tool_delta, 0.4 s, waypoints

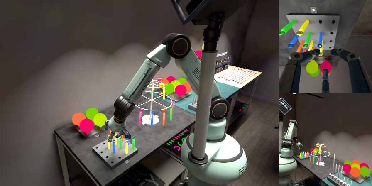R -121 628 787, -27 92 27, -94 -19 -28, 54, tips 0 -25 147, 21 12 147, -49 28 147. Base. Camera 1579, 2 42 91, 100 -4 0

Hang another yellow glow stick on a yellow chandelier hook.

R499500501500500500499t500499500i500500500m500500500 B572483505
